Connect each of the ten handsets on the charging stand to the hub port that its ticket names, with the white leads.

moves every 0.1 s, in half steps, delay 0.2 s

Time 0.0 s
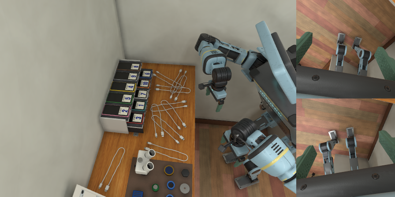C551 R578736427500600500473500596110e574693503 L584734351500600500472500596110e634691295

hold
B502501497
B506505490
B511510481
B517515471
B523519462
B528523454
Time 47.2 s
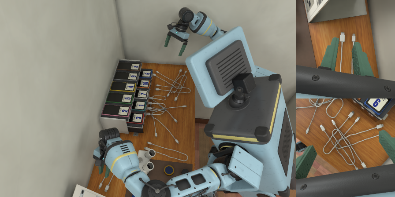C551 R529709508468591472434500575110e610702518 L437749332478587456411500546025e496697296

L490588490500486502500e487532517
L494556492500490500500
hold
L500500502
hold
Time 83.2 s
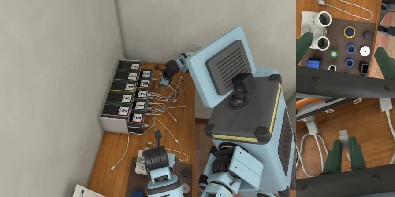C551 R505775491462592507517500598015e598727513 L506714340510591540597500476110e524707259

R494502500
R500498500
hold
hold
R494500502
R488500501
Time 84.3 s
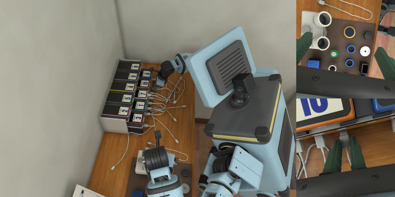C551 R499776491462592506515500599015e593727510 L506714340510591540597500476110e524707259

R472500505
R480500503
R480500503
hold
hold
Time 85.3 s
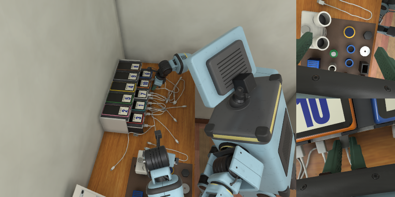C551 R497776492462593506515500599025e591727509 L505714340510591540597500476110e524707259

R506496500
R522480497500498500500
R536458494500494502500
R539432486500478504500e537468524
R537420478500458504503
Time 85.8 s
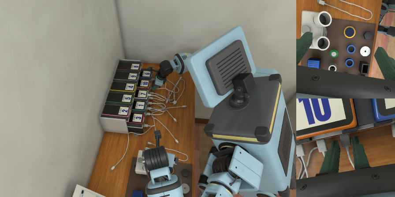C551 R499773491462592506514500599022e595726512 L505714340510591540597500476110e524707259

R550432460500446504500
R567454445500440506500
R581478438498440506500
R587496434496440506500e565502519
R583520434496440506500
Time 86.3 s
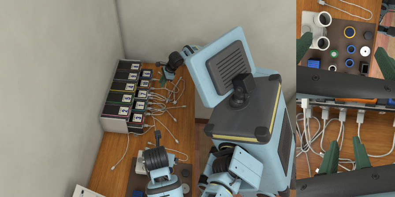C551 R514757481458590488471499596025e608721518 L505714340510591540597500476110e524707259

R573540441496440506500
R554564457496442504500
R535578472496448504500
R519554487496470502500
R506518496498490500500
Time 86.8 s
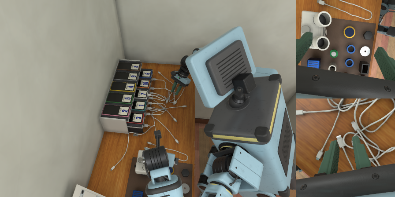C551 R533767466467587464425499567025e620727519 L506714340510591540597500476110e524707259

hold
hold
R508516510500500500491
R513532519500500500488
R513538517
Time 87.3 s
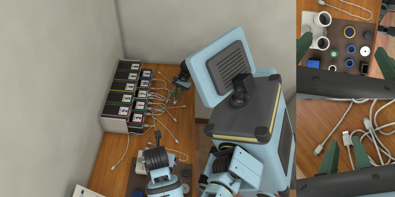C551 R534771465470587460420500560025e621729519 L505714340510591540597500476110e524707259

R508536510
R502528504
R500520500
R500512500
hold
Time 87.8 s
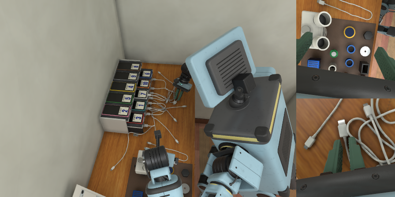C551 R537780468470587460420500560013e624732519 L505714340510591540597500476110e524707259

hold
R500502500500502500487
hold
hold
hold
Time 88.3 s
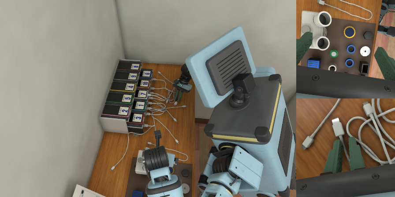C551 R537781468470587460420500560006e624732519 L506714340510591540597500476110e524707259

R502500504500498500500
R517490513500488500500e514484505
R537482522500478500500
R543494526500476500500
R535512520500480500511
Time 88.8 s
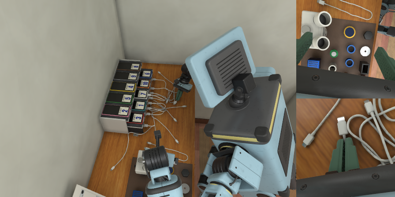C551 R539780470472587458417500555002e628729520 L505714340510591540597500476110e524707259

R520512511500488500500
R506504504
hold
R500498500
R498480498
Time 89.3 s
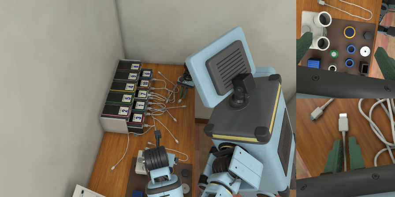C551 R546781474477586455411500545013e632729520 L505714340510591540597500476110e524707259

R496462494500500500513
R489456479
R486460467
R489476477
R496492492
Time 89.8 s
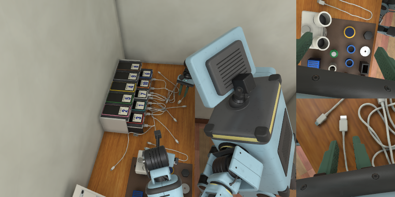C551 R544773471477586455411500545026e628727520 L506714340510591540597500476110e524707259

hold
hold
hold
hold
R500504498500502500500
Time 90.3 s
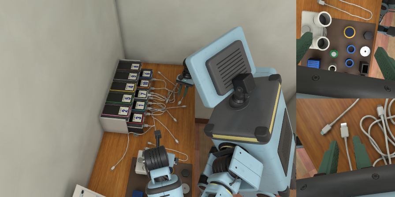C551 R543771469477586455411500545026e627727520 L506714340510591540597500476110e524707259

R493516484500508500500
R487530469500514500500
R489536471500512500500
R495538484
R498534496500502500500
